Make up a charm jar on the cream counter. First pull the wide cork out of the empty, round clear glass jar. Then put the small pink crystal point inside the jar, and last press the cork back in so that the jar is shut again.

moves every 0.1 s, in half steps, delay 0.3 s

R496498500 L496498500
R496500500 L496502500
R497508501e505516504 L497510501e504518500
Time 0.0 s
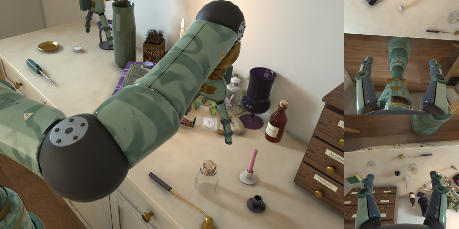C537 R517586357500600500432500573083t500451596i500549597e479559308 L460582431500600500568500427083t500550596i500451597e405548463

R497520501e506534505 L497520501e506534501
R498530499e506544505 L497530501e507544503
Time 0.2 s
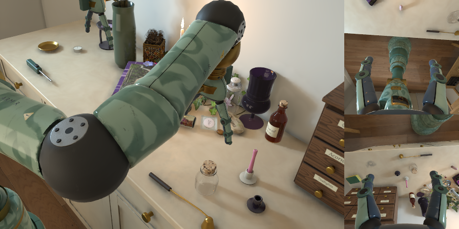C537 R517586357500600500432500573083t500451596i500549597e479559308 L459582431500600500568500427083t500550596i500451597e405548463

R496538498e505548503 L496538498e507550503
R496548500e505552503 L496548498e506556505
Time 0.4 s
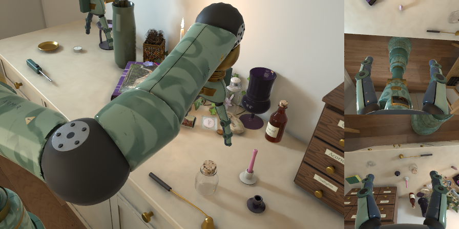C537 R517588357500600500432500573083t500450596i500549597e480560309 L459584432500600500568500427083t500550596i500451597e405549463

R496552500e505554503 L496552500e506558505
R497548501e505550504 L497548501e506556505
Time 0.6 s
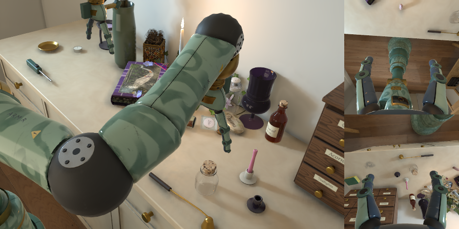C537 R517593357500600499432500573083t500450596i500549597e480568309 L460589432500600500568500427083t500550596i500451597e406557464

R497542501e505548504 L497544501e507552503
R496538500e505548504 L496540500e505548503
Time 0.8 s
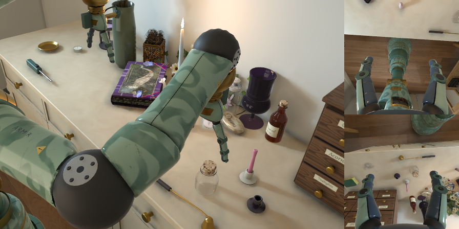C537 R517597357500600500432500573083t500450596i500549597e480571309 L460594431500600500568500427083t500550596i500451597e407560464

R496542498e505550504 L496542500e506550505
R498544499e505548504 L498544499e507552503
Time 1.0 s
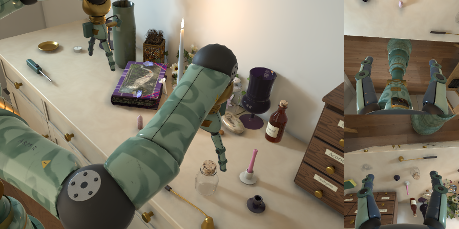C537 R517604357500600500432500573083t500450596i500549597e481580309 L460600432500600500568500427083t500550596i500451597e407569465

R497542501e505548504 L498544499e507552503
R496540500e505548504 L496542500e506550505
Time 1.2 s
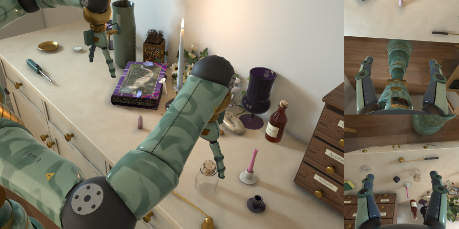C537 R517607357500600500432500573083t500450596i500549597e481583309 L460604432500600500568500427083t500550596i500451597e407571465

R496542500e505548504 L496542500e506550505
R496540500e505548504 L497540501e507550503
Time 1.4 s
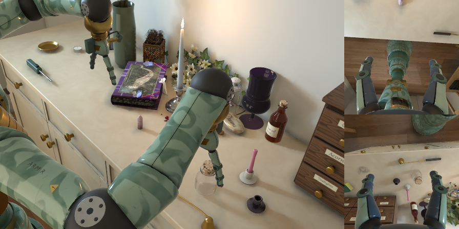C537 R517614357500600500432500573083t500450596i500549597e481591309 L460610432500600500568500427083t500550596i500451597e408580466

R497542501e505548504 L497542501e507550503
R498544499e505548504 L496544498e506552505
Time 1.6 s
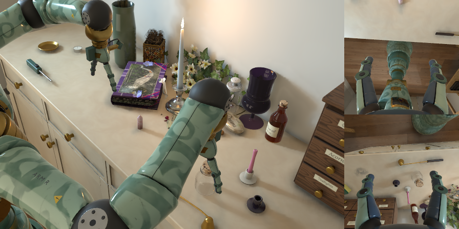C537 R517617357500600500432500573083t500450596i500549597e481593309 L460614432500600500568500427083t500550596i500451597e409582467

R496542498e505548504 L496542498e506552505
R496544500e505548504 L496544500e508552506
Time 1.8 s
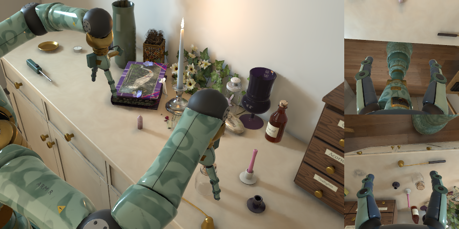C537 R517622357500600500432500573083t500450596i500549597e481599309 L460618432500600500568500427083t500550596i500451597e409588467

R496544500e505548504 L497544501e508554506
R497540501e505546504 L497542501e509552504
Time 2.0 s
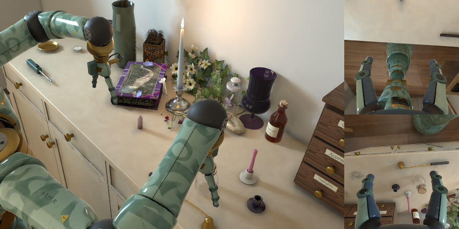C537 R517627357500600500432500573083t500450596i500549597e482604309 L460624432500600500568500427083t500550596i500451597e410593468

R498532499e506544505 L496534498e509546504
R496522498e506540507 L496524498e508540502
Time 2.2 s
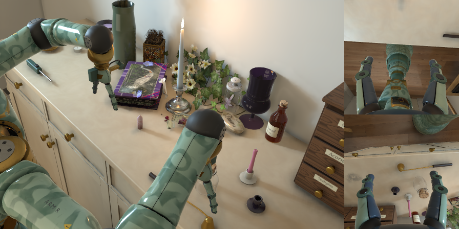C537 R517634357500600500432500573083t500450596i500549597e482612309 L460630432500600500568500427083t500550596i500451597e411602469

R496512498e503524503 L496514498e506528501
R496504500e501508503
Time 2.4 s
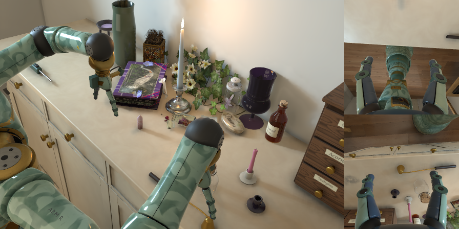C537 R517637357500600500432500573083t500450596i500549597e482615309 L460633432500600500568500427083t500550596i500451597e411605469

Re501500503
hold
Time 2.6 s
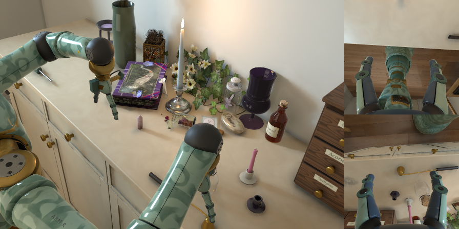C537 R517639357500600500432500573083t500450596i500549597e482619309 L460636432500600500568500427083t500550596i500451597e412609469

hold
R502496519504502495500t500505500i500493500 L504502495501504494500t500495500i500505500
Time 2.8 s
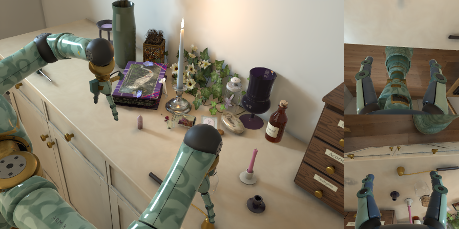C537 R517639357500600500432500573083t500450596i500549597e482620309 L459635431500600500568500427083t500550596i500451597e412610469

R507490536507504490500t500512500i500488500 L513502491501510487500e502490496
R509488548510504487500t500512500i500489500 L522504486503516479500i500504500e503486495
R509488553510504487500t500510499i500490499 L529506480505518474500t500491502i500514503e504494495
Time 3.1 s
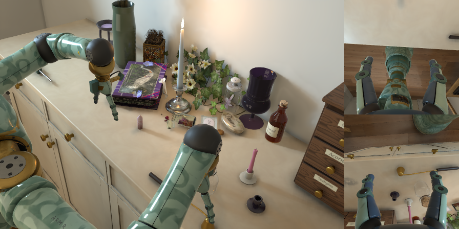C537 R517639357500600500432500573083t500450596i500549597e482620309 L460636431500600500568500427083t500550596i500451597e412610469

R511488553510504487500t500507500i500491500 L534508478505520471500t500499500i500501500
R511488553513504486500t500505500i500496500 L535508477505522469500t500492502i500514502
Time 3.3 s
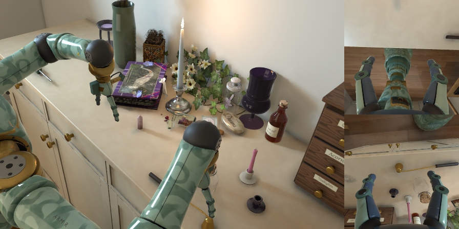C537 R518639361503600502433501574076t500456597i500543597e484620311 L461636430504600500565498424080t500546597i500455597e412609469

R509488553512504488500t500505500i500495500 L534508478505524469500t500504499i500495498
R511488553510504487500t500498501i500492500 L534508478505524469500t500503499
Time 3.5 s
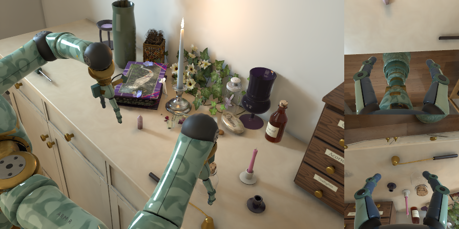C537 R519637366508599506434501575063t500463597i500537597e486620314 L465637428514599502560493420075t500543597i500457597e413608468

R511490553510504487500t500511500i500474495 L537508477505522469500
R511492553510504487500t500501500i500499500 L535508477505522471500e514526493
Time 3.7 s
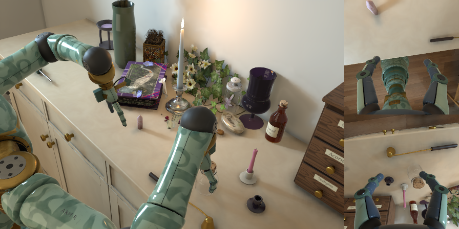C537 R521636374515598512436500577054t500467597i500532597e489619318 L470638425528596502549487414065t500539598i500464599e414610468

R513500552511506485500t500503499i500499500 L535508477505522471500e514528493
R514508551511506485500t500497499i500513501 L536508479505522469500i500499500e511526494
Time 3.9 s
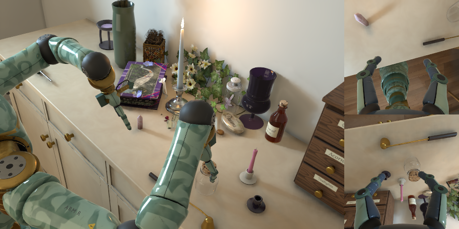C537 R523635378518597514437501577050t500468597i500530597e490619320 L474639423536593501542485410071t500542597i500461598e415611467

R514518537509502491500 L536508479505522469500
R511522525i500506500 L534508478505522469500
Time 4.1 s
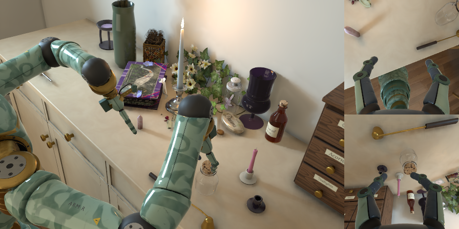C537 R524634384523596518438500578032t500473597i500517595e491619324 L478639421546589499532482407075t500544597i500457597e416613467

R504514511 L535508477505522469500
L536508479505524469500
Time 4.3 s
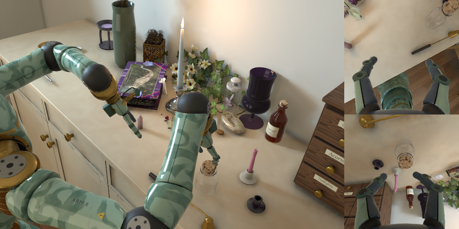C537 R526635390529594521440500580041t500471596i500523597e493619326 L483640418556583497522481404076t500544597i500457597e418616466

L536508479505524469500
L536508479505522469500
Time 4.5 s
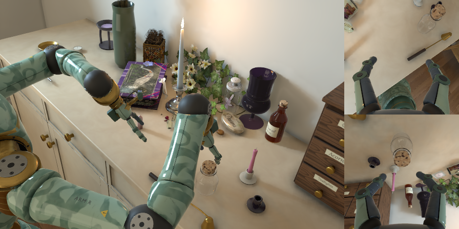C537 R528638393530593523440500580047t500471596i500528597e493620328 L487641416564576493512481403077t500544596i500456597e418618466

L536508479505522471500
L536510479505522471500
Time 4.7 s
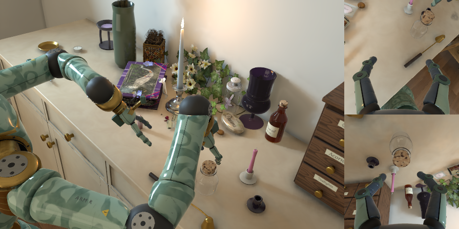C537 R528639393530593523440500580048t500470596i500529597e494620328 L491642413572569489501482402077t500544596i500456597e419621465

R497498501 L534512478505522469500
L533516482505522469500
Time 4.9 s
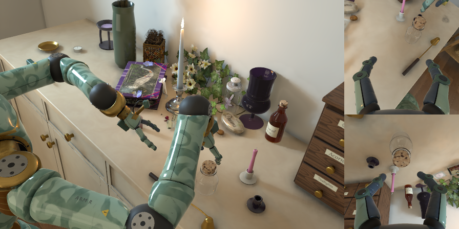C537 R528639393530593523440500580048t500470596i500529597e494620328 L496643411578560483491485402077t500544596i500456597e420624465

L530520483505522469500
L530524483505522471500
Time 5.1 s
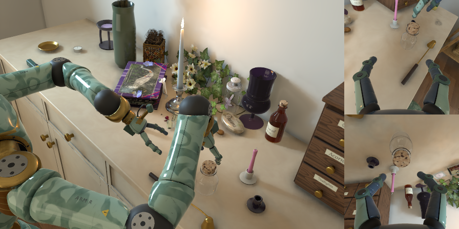C537 R528639393530593523440500580048t500470596i500529597e494620328 L500644408582552478481488403077t500544596i500456597e421628463

L540538481502514481500
L546552477502506492500
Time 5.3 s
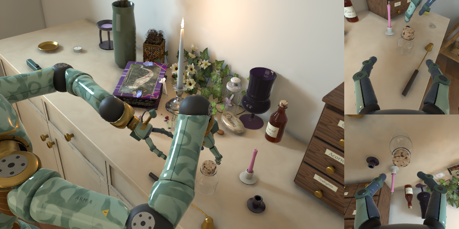C537 R528639393530593523440500580048t500470596i500529597e494620328 L505646406586540470469494405077t500544596i500456597e422634461

L538550480
L523538489
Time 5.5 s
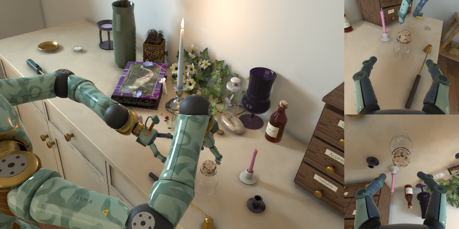C537 R528639393530593523440500580048t500470596i500529597e494620328 L508648404587534465463498407077t500544596i500456597e422636461

L507520494
hold
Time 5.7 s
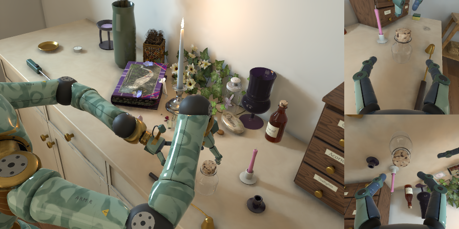C537 R528639393530593523440500580048t500470596i500529597e494620328 L513654402587531463461500408077t500544596i500456597e425640456

hold
L497498501
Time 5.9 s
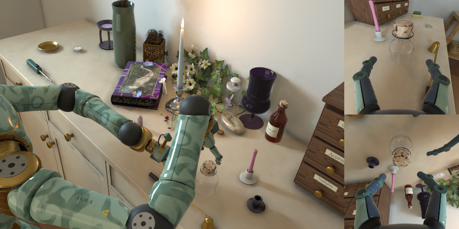C537 R528639393530593523440500580048t500470596i500529597e494620328 L516659400587531463461500408077t500544596i500456597e427643453

hold
hold
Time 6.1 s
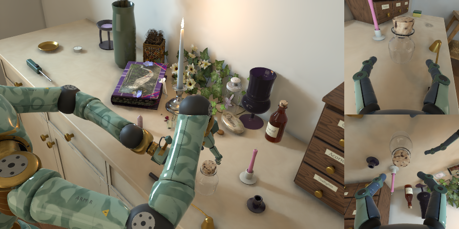C537 R528639393530593523440500580048t500470596i500529597e494620328 L517660400587531463461500408077t500544596i500456597e427643452

R496498500 L496496500
hold
R496496500
L496498500
hold
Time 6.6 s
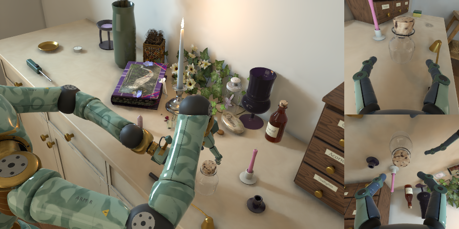C537 R528639393530593523440500580048t500470596i500529597e494620328 L517659400587531463461500408077t500544596i500456597e427643452

hold
L512504492
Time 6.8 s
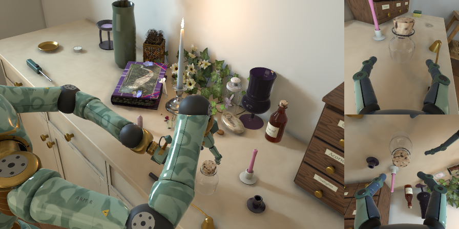C537 R528638393530593523440500580048t500470596i500529597e494620328 L517659400587531463461500408077t500544596i500456597e427643452

L532510484
L542514480
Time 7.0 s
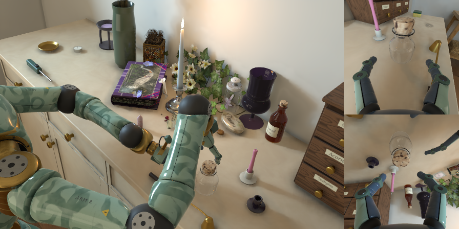C537 R528638393530593523440500580048t500470596i500529597e494620328 L516659400587531463461500408077t500544596i500456597e427643452

L542516480
L534512483
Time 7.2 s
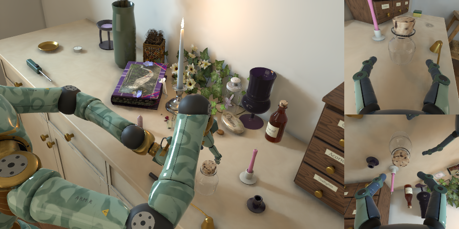C537 R528638393530593523440500580048t500470596i500529597e494620328 L519660399587531463461500408077t500544596i500456597e428643451

L525508489
L511504494
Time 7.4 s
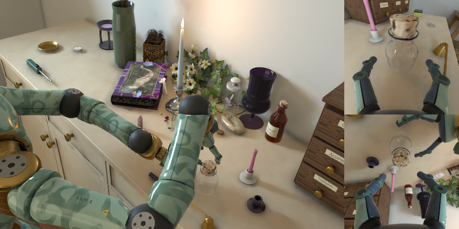C537 R528638393530593523440500580048t500470596i500529597e494620328 L524662397587531463461500408077t500544596i500456597e431642446

hold
hold
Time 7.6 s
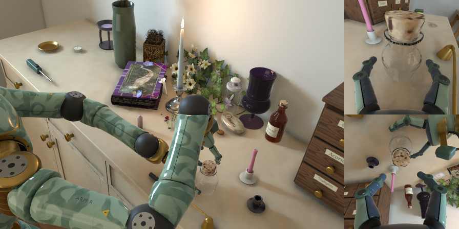C537 R528638393530593523440500580048t500470596i500529597e494620328 L528664395587531463461500408077t500544596i500456597e434641441

hold
hold
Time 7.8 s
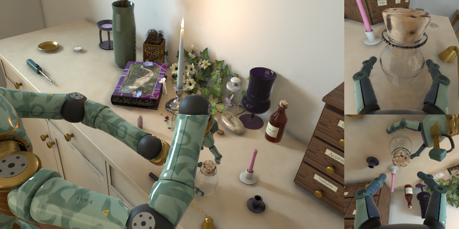C537 R528638393530593523440500580048t500470596i500529597e494620328 L529664395587531463461500408077t500544596i500456597e435640438

hold
L495498497
hold
L494500499
hold
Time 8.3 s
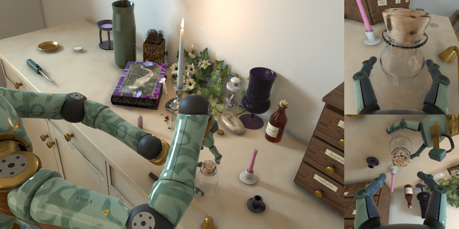C537 R528638393530593523440500580048t500470596i500529597e494620328 L529664395587531463461500408077t500544596i500456597e435640438

L496498500
R498502499 Lt500495500i500505500
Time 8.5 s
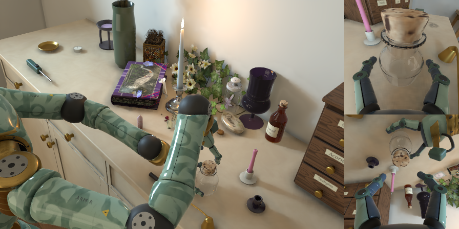C537 R528638393530593523440500580048t500470596i500529597e494620328 L529664394587531463461500408077t500544596i500456597e435641438

R499516502
R503530503 Lt500495500
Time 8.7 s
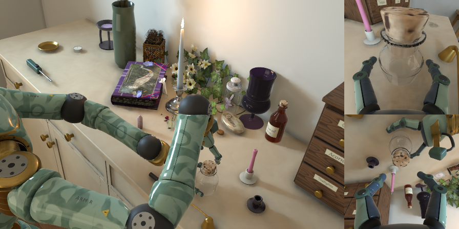C537 R528638393530593523440500580048t500470596i500529597e494620328 L529664394587531463461500408077t500544596i500456597e435641438

R503534503 Li500505500
R501530503 Lt500498500i500505500
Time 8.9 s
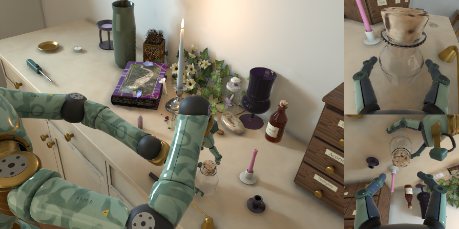C537 R528639393530593523440500580048t500470596i500529597e494620328 L529664394587531463461500408072t500542597i500459597e435641438

R499524502 Lt500498500i500505500
R500520500 Lt500498500i500505500
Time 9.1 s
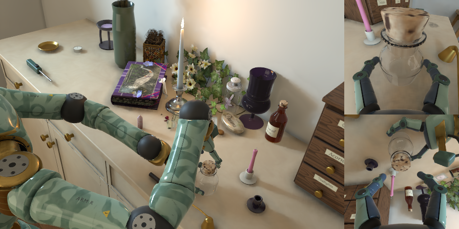C537 R529643394530593523440500580048t500470596i500529597e494621328 L529664394587531463461500408067t500539596i500461597e435641438

R498512499 Lt500497500i500505500
Lt500497500i500499500
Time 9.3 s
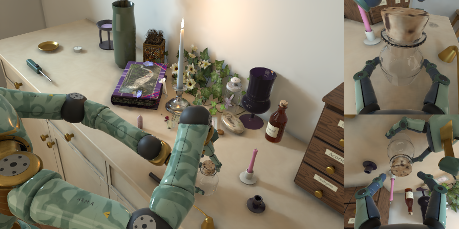C537 R529647394530593523440500580048t500470596i500529597e493622328 L529664394587531463461500408063t500538597i500464597e435641438

Lt500497500i500499500
Lt500496500i500509500
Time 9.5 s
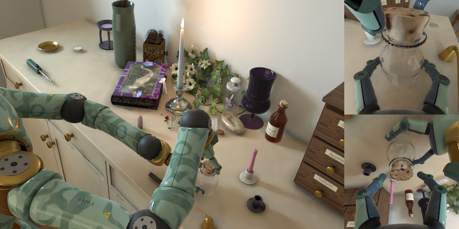C537 R529649394530593523440500580048t500470596i500529597e493623327 L529664394587531463461500408059t500536597i500466597e435641438

Lt500486499i500525496
Lt500476496i500538489
Lt500473495i500539487
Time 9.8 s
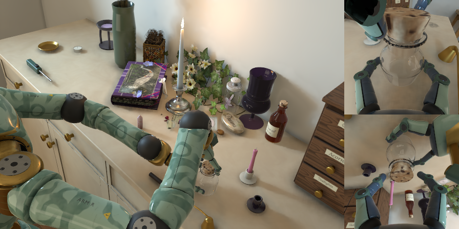C537 R529649394530593523440500580048t500470596i500529597e493623327 L529664394587531463461500408057t500534596i500467597e435641438

Lt500471493i500539486
Rt500505500i500495500
Lt500471493
R496498500t500505500i500495500 Lt500472494
Rt500505500i500495500
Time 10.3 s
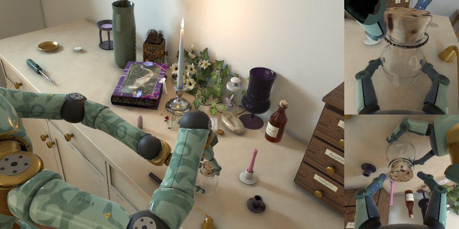C537 R529649394530593523440500580048t500471596i500529597e493623327 L529664394587531463461500408054t500534596i500469597e435641438

Rt500505500i500495500
Rt500505500i500495500
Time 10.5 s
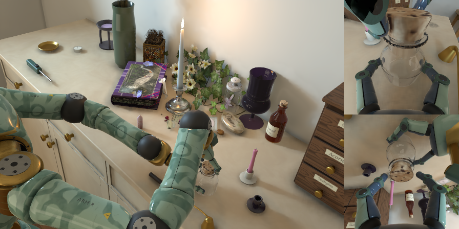C537 R529649394530593523440500580040t500474596i500526597e493623327 L529664394587531463461500408054t500533596i500469597e435641438

Rt500499500i500495500
Rt500507499i500490498
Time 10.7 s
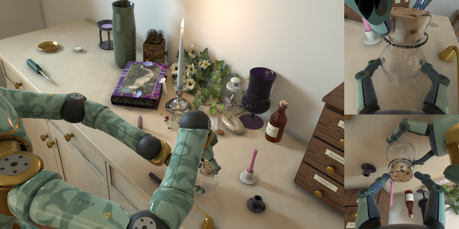C537 R529649394530593523440500580036t500477596i500523597e493623327 L529664394587531463461500408054t500533596i500469597e435641438

Rt500520493i500472488
Rt500532484i500461474
